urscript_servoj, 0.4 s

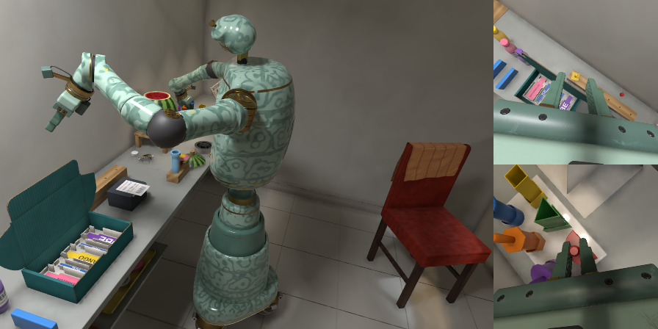R joints 70 67 -99 49 102 -90 -28, 333 -715 118, -37 -37 -85, -71 70 0, 13. L joints 109 61 -85 102 100 -95 -103, 575 353 464, 61 8 -78, 14 -99 0, 34. Torso joints 382. Base. Camera 64 1229 888, -5 -87 -50, -100 0 10
servoj([1.2224, 1.1677, -1.7264, 0.8499, 1.7747, -1.5766, -0.4943]) # right
rq_move(224) # right
servoj([1.8942, 1.0706, -1.4785, 1.7745, 1.7486, -1.6659, -1.7927]) # left
rq_move(175) # left
set_torso([0.382])
set_base([0.000, 0.000, 0.0000])

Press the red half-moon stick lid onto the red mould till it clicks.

servoj([1.2481, 1.1954, -1.7172, 0.8904, 1.7764, -1.6128, -0.4762]) # right
rq_move(254) # right
servoj([1.8925, 1.0728, -1.4784, 1.7755, 1.7471, -1.6636, -1.7937]) # left
set_base([0.000, 0.000, 0.0001])
